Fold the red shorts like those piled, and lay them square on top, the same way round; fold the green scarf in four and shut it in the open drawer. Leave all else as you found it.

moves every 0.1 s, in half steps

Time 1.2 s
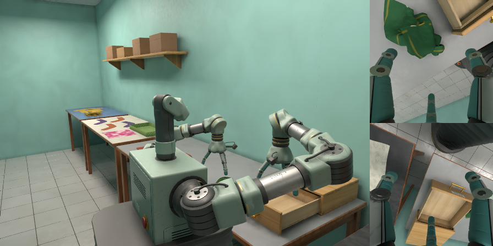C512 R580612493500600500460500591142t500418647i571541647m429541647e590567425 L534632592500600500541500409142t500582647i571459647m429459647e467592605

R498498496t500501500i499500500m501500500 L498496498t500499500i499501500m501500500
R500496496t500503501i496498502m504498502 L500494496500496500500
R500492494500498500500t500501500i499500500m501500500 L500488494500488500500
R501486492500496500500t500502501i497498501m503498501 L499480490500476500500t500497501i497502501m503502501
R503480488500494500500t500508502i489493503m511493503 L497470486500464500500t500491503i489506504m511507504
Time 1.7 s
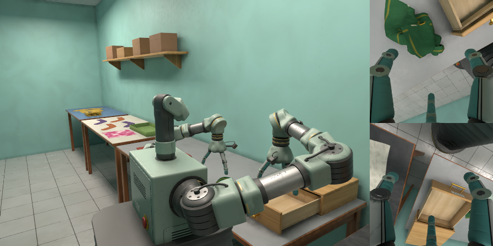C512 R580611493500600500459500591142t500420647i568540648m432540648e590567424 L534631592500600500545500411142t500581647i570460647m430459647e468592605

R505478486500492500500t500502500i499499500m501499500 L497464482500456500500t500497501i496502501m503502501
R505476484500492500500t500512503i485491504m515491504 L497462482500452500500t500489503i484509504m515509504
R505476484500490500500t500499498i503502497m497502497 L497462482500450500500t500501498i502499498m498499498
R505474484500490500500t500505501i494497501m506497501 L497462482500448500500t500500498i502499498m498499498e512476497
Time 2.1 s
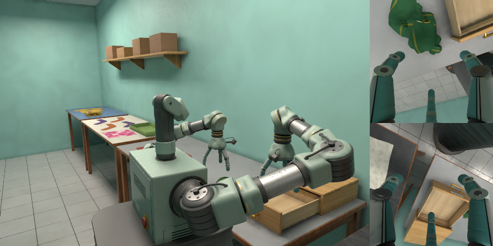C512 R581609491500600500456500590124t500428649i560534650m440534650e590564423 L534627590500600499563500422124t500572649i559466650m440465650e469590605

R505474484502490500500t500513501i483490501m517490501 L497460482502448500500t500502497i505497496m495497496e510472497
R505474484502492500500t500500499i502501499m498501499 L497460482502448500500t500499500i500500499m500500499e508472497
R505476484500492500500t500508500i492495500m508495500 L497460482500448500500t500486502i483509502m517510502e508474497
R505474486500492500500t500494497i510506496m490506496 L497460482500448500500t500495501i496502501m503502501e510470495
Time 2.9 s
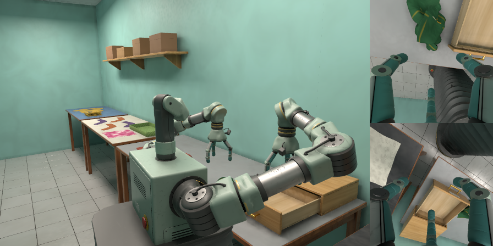C512 R583601487500600500446500584098t500441648i549528649m451528649e588559419 L533615586500600500595500470113t500566647i555468648m445468648e470581604

R505476484500492500500t500494499i507504498m493504498 L497460482500448500500t500487500i483510499m516510499e508474495
R505476484500492500500t500498499i504502498m496502498 L497460482500448500500t500495500i498501500m502501500e508468493
R505474484500490500500t500501500i501500499m499500499 L497460482500448500500t500491500i493504500m508505500
R505474486500490500500t500502500i501500499m499500499 L497460482500450500500t500503499i506496499m494497499
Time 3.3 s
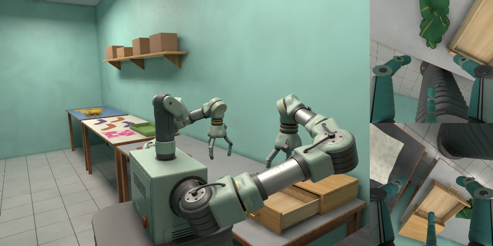C512 R584598485499600500443500582111t500437646i555532647m445532647e587556417 L533610583500600500600500497097t500558647i548472648m452472648e471577603

R505474486500490500500t500504500i498499500m502499500 L497460482500450500500i504498499m496498499e510474493
R505476486500492500500t500508500i491495501m509495501 L497460482500450500500t500502500i504498499m496498499e507468491
R505474484500492500500t500501500i497499500m503499500 L497462482500448500500e507468491
R505476484502492500500t500510500i485492500m515492500 L496460480500448500500t500497500e507468491
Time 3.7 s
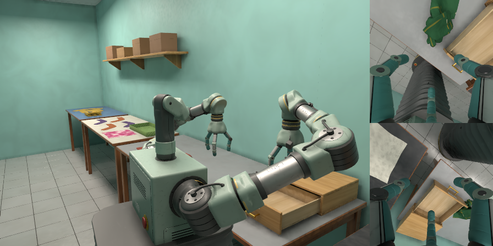C512 R585594483499600500439500579098t500444647i550529647m450529647e585554415 L533604581500600500597500524102t500559647i551470647m449471647e471573602

R505474484502492500500t500499500i499500499m501500499 L496460480500448500500t500496500i498501500m502501500e509470491
R505474484500490498500t500504500i491495499m509495499 L497460482500448500500t500491500i491505500m509505500e507468489
R505474484500490498500t500512499i484490497m516490497 L497462482500450500500t500499500i498501500m502501500e507470489
R505476484500490500500t500498500i501500500m499500500 L497462482500450500500t500489499i486508499m515508499e507470489
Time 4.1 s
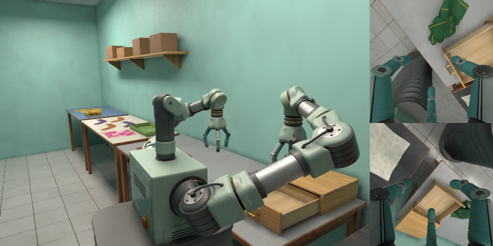C512 R586590481500600500435500576081t500449647i540524646m460524646e584551413 L532598578500600500587500550090t500553647i546473647m454474647e472568600

R505474484500492500500t500499500i504502501m496502501 L497462482500450500500t500501500i499500500m501500500e507470489
R505474484500492500500t500499500i505503501m495503501 L497460482500448500500t500503500i498501500m502501500e507466487
R505476486500492500500t500502500i503502500m497502500 L497460482500448500500t500502500m497498500e505464486
R505476486500490500500t500501500i499500500m501500500 L497460482500448500500t500499500i499501500m501500500e505464486
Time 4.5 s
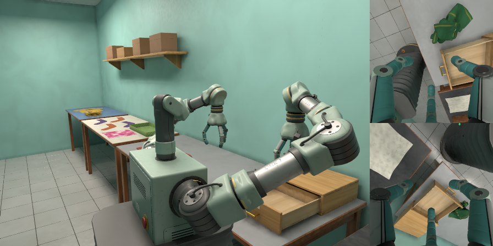C512 R587587479500600500431500573082t500450647i542524647m458524647e583549412 L532593576500600500570500571086t500553647i543475647m457475647e472563599

R505476486500490500500t500502500i497498500m503498500 L496460480500450500500i497502500m504502500e505460484
R505474484500492500500t500501500i499500500m501500500 L497460482500450500500t500490499i486509498m515509498e505462484
R505474484500492500500t500503500i497498500m503498500 L497462482500450500500t500498500i498501500m502501500e505466486
R505474484500492500500t500511499i488493498m512493498 L497462482500448500500t500488499i488507498m512507498e507470485
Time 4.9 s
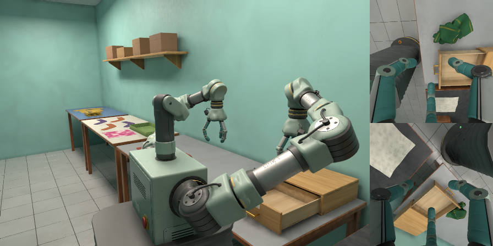C512 R588583477500600500428500569080t500451647i541524647m459524647e581546411 L532587574500600500549500587068t500546646i535480646m466480646e472557597

R505476484500490500500t500502500i497498500m503498500 L497460482500448500500t500498501i503498501m496498501e505468484
R505476484500490500500t500511498i486492497m513492497 L497460482500448500500t500499500i501499500m498499500e505466482
R505476484500490500500t500500501i502501501m498501501 L497460482500448500500t500501501e505466482
R505474484502492500500 L496460480500450500500t500498500i501500500m499500500e505466482
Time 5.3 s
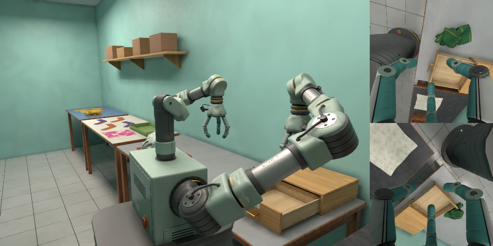C512 R589580475499600500424500566057t500461646i530518645m469518645e579544409 L531581572500600500523500597069t500544647i536479646m464479646e472552594

R505476486502492500500t500498501i505503501 L497466482502454500500e505470484
R503480488m498501500 L497470484500462500500e503472484
R501486492500496500500 L497478490500472500500
hold
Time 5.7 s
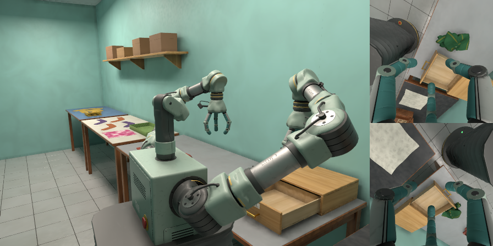C512 R590577473499600500422499563066t500458647i535521646m465520646e578542408 L531577569500600500501500600067t500541647i536479646m464479646e471548592

L498492496
hold
hold
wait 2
R498498496
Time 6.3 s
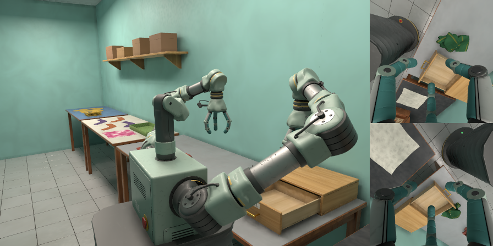C512 R590577473499600500422499563066t500458647i535521646m465520646e578542408 L531576569500600500497500600067t500541647i536480646m464479646e471547591

R498496494 L498496494
hold
R498496494
L498496496
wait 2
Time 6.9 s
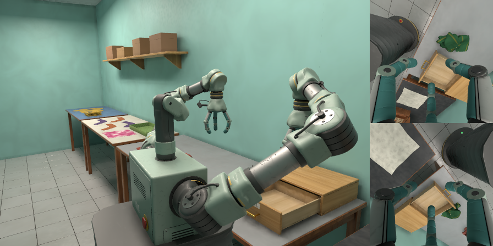C512 R590576473499600500422499563066t500458647i535521646m465520646e578541408 L531576569500600500498500600067t500541647i536480646m464479646e471547591

B500504503
B499515511
B498530521
B496542529
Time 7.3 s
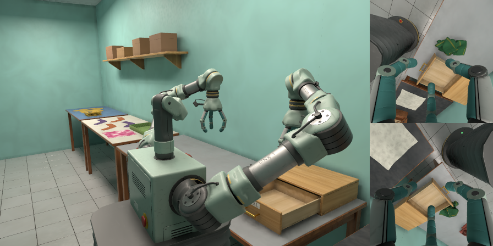C512 R587577483499600501420498560066t500458647i535521646m465520646e577541416 L524575576500600501494499600067t500541647i536480646m464479646e465547596

B496548533
B496545531
B497534523
R507500481502500500500 B498517512
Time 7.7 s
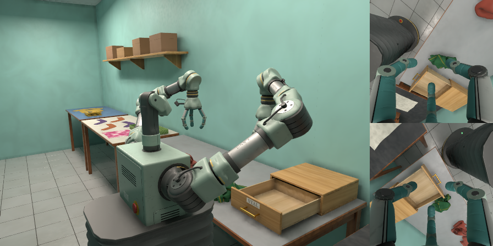C512 R573576511500600499415501553066t500458647i535521646m465520646e571541441 L503577600501600499485501599067t500541647i536480646m464480646e444547611

B500505504
B500504500
B500509499
R489496515 B500516500
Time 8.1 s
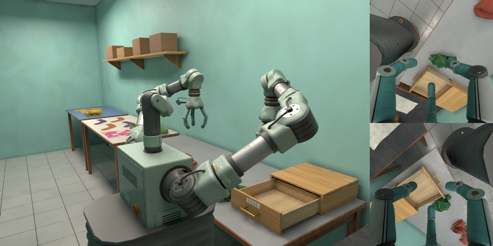C512 R575577508499600501415499553066t500458647i535521646m465520646e570542443 L505575596499600501486499599067t500541647i536480646m464480646e442547613

B501523501
B501529500
B500533500
B500537500
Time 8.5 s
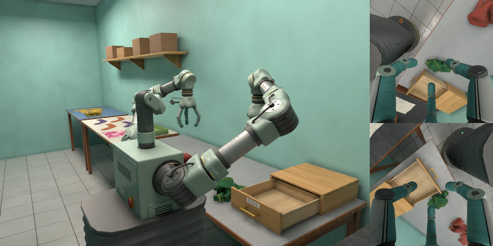C512 R567576521500600500415500552066t500458647i535521646m465520646e564541454 L497576609500600500485501599067t500541647i536480646m464480646e436547623

B500541500
B501545500
B501550500
B501554500
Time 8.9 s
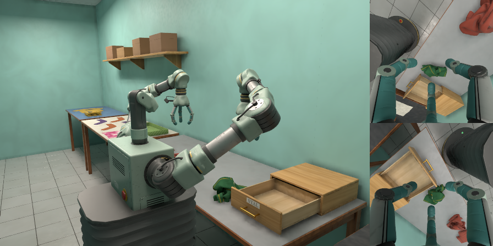C512 R559576535500600501415499552066t500458647i535521646m465520646e555541470 L489576623500600500485500599067t500541647i536480646m464480646e426547639

B501558500
B501560501
B501563501
B500565500
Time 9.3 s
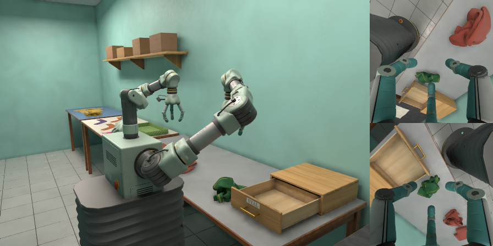C512 R544576561500600500415500552066t500458647i535521646m465520646e542541492 L474576649500600500485500599067t500541647i536480646m464480646e414547661

B500568500
B501569500
B501570501
B501571501
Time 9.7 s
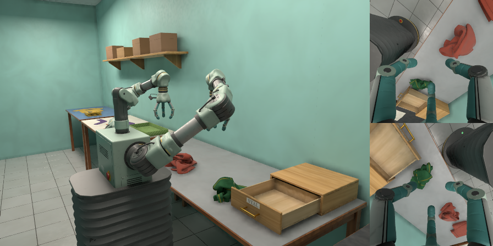C512 R529576586500600500415500552066t500458647i535521646m465520646e527541516 L459576674500600500485500599067t500541647i536480646m464480646e399547685

B501571500
B501571500
B501571500
B501570501
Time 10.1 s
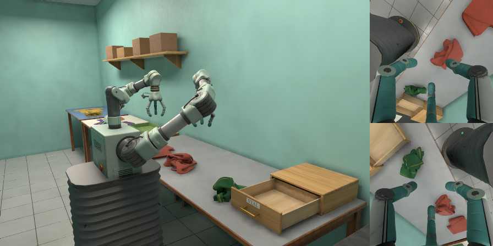C512 R514576612500600500415500552066t500458647i535521646m465520646e512541542 L444576700500600500485500599067t500541647i536480646m464480646e384547711

B501568500
B501566500
B501565500
B500562501
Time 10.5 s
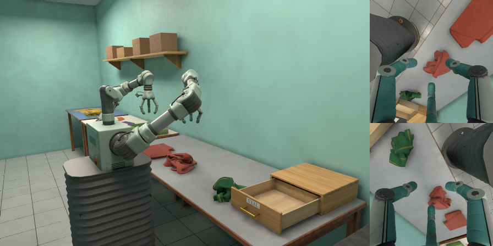C512 R500576636500600500415500552066t500458647i535521646m465520646e498541567 L430576724500600500485500599067t500541647i536480646m464480646e369547735

B500559501
B501556500
B501552500
B501548500
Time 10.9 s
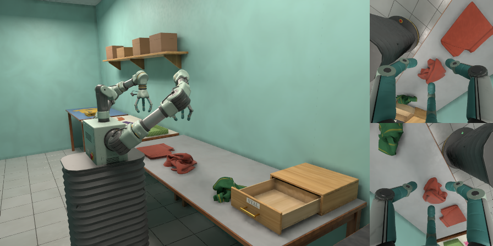C512 R488576656500600500415500552066t500458647i535521646m465520646e486541587 L418576744500600500485500599067t500541647i536480646m464480646e357547756

B500544500
B500540500
B500535500
B501530500
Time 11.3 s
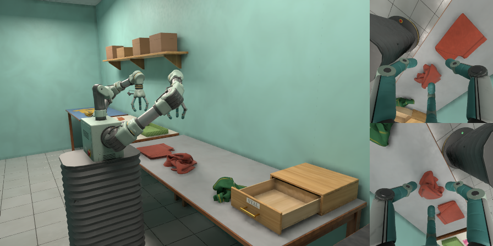C512 R480576670500600500415500552066t500458647i535521646m465520646e477541602 L409576757500600500485500599067t500541647i536480646m464480646e348547770

B501525500
B500520500
B500514500
B500509500
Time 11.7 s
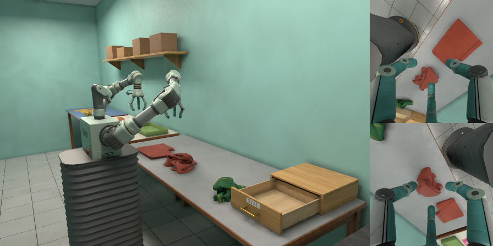C512 R476576677500600500415500552066t500458647i535521646m465520646e473541609 L406576764500600500485500599067t500541647i536480646m464480646e344547778

hold
hold
hold
hold
